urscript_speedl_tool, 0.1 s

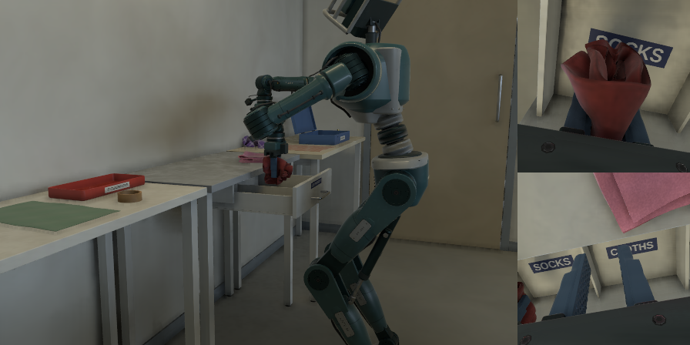R 23 139 1994, -1 100 -5, 39 5 92, 28. L 60 270 1726, 0 100 1, 39 -1 92, 18. Base. Camera 1048, 0 15 99, 100 0 0

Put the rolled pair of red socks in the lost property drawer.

speedl(in_tool([0.000, 0.000, 0.000, 0.00, 0.00, 0.00]), a=5) # right
rq_move(189) # right
speedl(in_tool([-0.005, 0.056, 0.154, 0.00, 0.00, 0.00]), a=5) # left
rq_move(232) # left
set_base([0.000, 0.000, 0.00])
